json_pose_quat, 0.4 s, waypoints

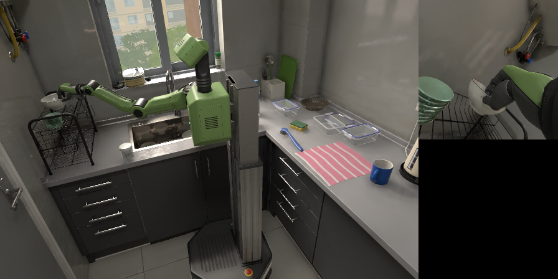R 807 -470 1191, 62 -34 -71, 67 -23 70, 0, tips 17 41 123, 21 53 125, 8 52 124, -12 54 119. Base. Camera 184 1098 1710, -10 -85 -51, -98 17 -8
{"arm": {"position": [0.807, -0.470, 1.191], "rotation": [0.342, 0.764, 0.519, 0.175], "gripper": 0.000, "thumb": [0.017, 0.041, 0.123], "index": [0.021, 0.053, 0.125], "middle": [0.008, 0.052, 0.124], "ring": [-0.012, 0.054, 0.119]}, "base": [0.000, 0.000, 0.000]}

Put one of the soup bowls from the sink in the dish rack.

{"arm": {"position": [0.820, -0.466, 1.165], "rotation": [0.343, 0.759, 0.523, 0.182], "thumb": [0.011, 0.072, 0.105], "index": [0.019, 0.028, 0.111], "middle": [0.005, 0.044, 0.120], "ring": [-0.012, 0.049, 0.117]}}
